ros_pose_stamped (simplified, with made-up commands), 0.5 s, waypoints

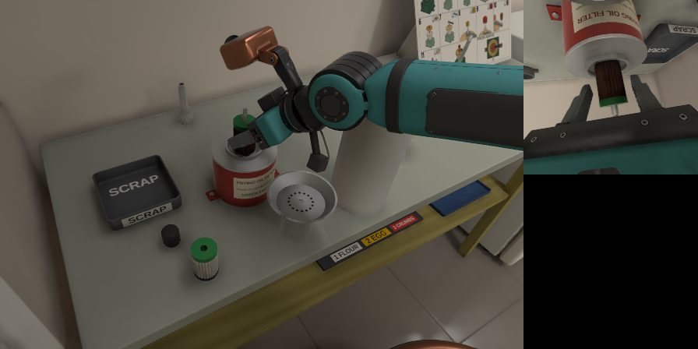R 480 460 140, 49 54 -68, -74 67 0, 61. Camera -35 499 541, 71 -9 -70, -9 -100 5
pose: {position: {x: 0.4805, y: 0.4599, z: 0.1400}, orientation: {x: -0.372, y: 0.837, z: 0.162, w: 0.367}}
gripper: {position: 0.0606}

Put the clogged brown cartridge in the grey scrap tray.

pose: {position: {x: 0.4877, y: 0.4680, z: 0.1298}, orientation: {x: -0.372, y: 0.837, z: 0.162, w: 0.366}}
gripper: {position: 0.0276}
